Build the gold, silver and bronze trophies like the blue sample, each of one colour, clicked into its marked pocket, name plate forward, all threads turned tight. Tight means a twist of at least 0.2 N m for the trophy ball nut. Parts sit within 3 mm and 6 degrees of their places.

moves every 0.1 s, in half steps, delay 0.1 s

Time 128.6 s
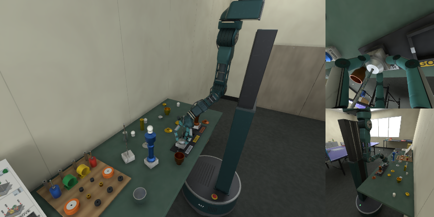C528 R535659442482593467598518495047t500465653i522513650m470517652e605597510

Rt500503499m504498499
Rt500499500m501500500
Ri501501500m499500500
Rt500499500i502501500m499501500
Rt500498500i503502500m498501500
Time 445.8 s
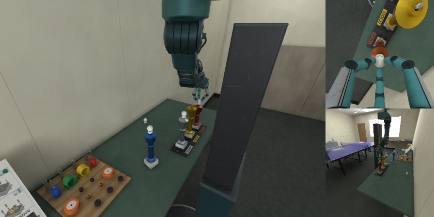C528 R566608492500600500416500553020t500481652i516509651m486508652e534556438

R499498496500392500500i502501503m494503501
R499500496500388500500i502501502m495503501
R500500498500388498500m499501501
R502502500500388498500
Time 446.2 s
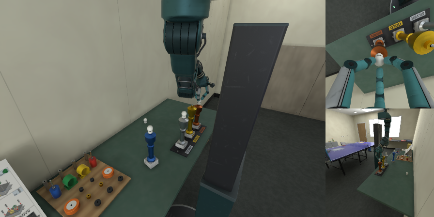C528 R565607491499600500402499480024t500480652i517510653m482510652e532567428

R502502500500388500500
R502500498500396500500
R502498498502432498500
hold
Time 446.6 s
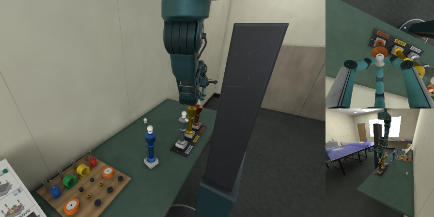C528 R566608492500600500442500418023t500480652i517510653m483510653e533573420

R498500500500496500500
hold
R500502500
R500514500
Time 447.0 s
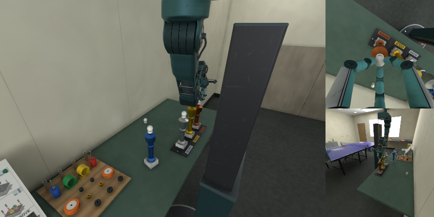C528 R566608492501600500446501416023t500480652i517510653m483510653e534573419

R500524498500508502500
R500522498500544502500i500500499
R500512500500586500500t500501500m501500499
R498506500498608500500t500503500i499499498m502499498
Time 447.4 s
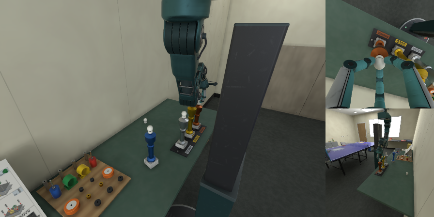C528 R566611491499600500430500428025t500479653i518510653m481511653e533573419

R500506502498614500500t500504499i498499498m504498497
R500504502498614500500t500505499m505497498
R500504500498614500500t500506498i496498499m506497498
R498504500498614500500i495497500m507496499
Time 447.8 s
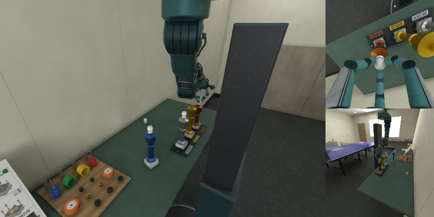C528 R566611492499600500400499500025t500480653i519511652m482510652e531567428

R498500500498608500500
R498490500498570498500
R498478500498520500500t500500499i498499499m501499499
R498480500500460500500i497498498
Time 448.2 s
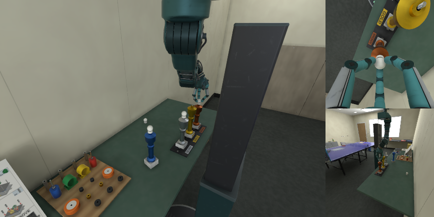C528 R566610492500600500418500557024t500481653i518510653m483510653e534556438

R498490498500414500500i496498497m500500498
R499498496500392500500i498499498m499501500
R500498498500388500500i501500500
R502500498500388500500i502501501
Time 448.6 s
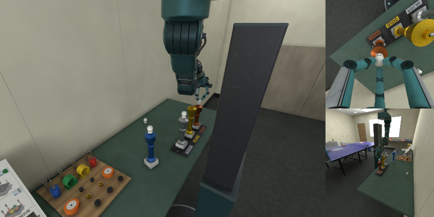C528 R565607492499600500400499500021t500480652i515508651m484509652e532564431

R502502498500388500500i502501502
R502502498500388498500
R500502498502396498500t500500501
R500512498502432500500
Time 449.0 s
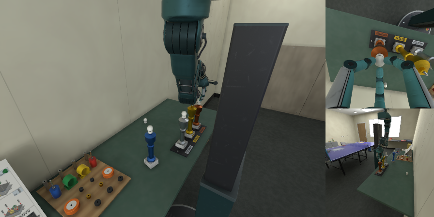C528 R566608492500600500431500428023t500480652i517510653m483510652e533572421

R500524498500480500500
R500522500500540500500
R498512500498588500500t500501499m500500501
R498506500498610502500t500502499m502499501
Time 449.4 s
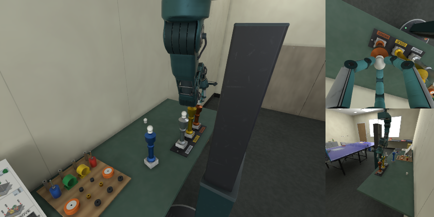C528 R566611491500600500431500428025t500479653i518510653m482511652e533574419

R500506500500614500500t500504498i499499499m504498501
R500504500500616500500t500505497i498499498m505497499
R498504500498616500500t500506498i496498498m506496498
R500504500498616500500i495497498m507496496
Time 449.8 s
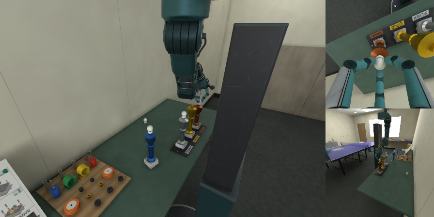C528 R566611492499600501400499500025t500480652i518511652m482511654e531568427

R500500500496608497500
R500488500496570497500t500501500i498499500m501499498
R500476500498520500500i497498500
R500478500500460500500i496498500m503498497
